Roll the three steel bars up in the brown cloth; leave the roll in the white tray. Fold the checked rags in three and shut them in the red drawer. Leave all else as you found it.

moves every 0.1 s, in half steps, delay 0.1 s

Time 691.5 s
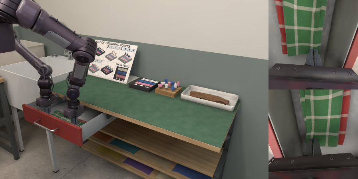C523 R418673516497600495554506584003e448550474 L368673548497600495447494416002e317552564

hold
R499498498
R500484500502500499500 L499484498502500499500
R500470500 L499468498
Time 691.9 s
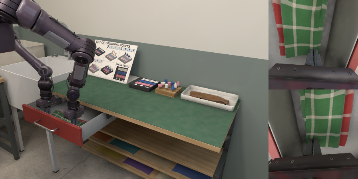C523 R418674516496600494554507584003e447551475 L368674548496600494447493416002e317553563

R499462498504500498500e520476499 L500462500504500498500
R498460496504500498500e521476497 L499460498503500496500
R499454498503500496500 L497456499503500496500e487474520
R499452498503500496500 L497452499504500498500
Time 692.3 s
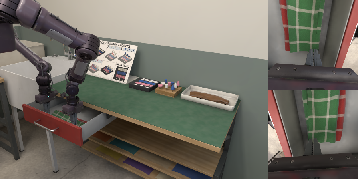C523 R418665516498600497554504584003e452546473 L368665548498600496447496416002e313549566

R500448500504500498500 L498448496504500498500
R500446500 L498444496
R499448498502500499500 L499446498502500499500
R499454498504500498500 L497454499504500498500
